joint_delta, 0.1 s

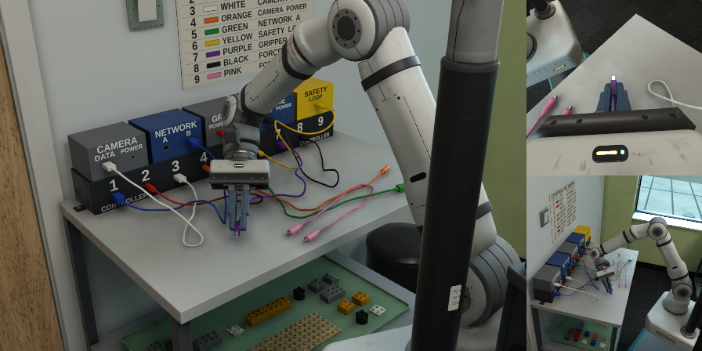R joints -24 27 104 29 84 -147, 391 268 38, -64 24 -73, 35 94 -1, 9. Torso joints 287. Camera -541 491 574, 87 -26 -42, -29 -96 -2

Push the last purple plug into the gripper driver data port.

R525483472496545568491
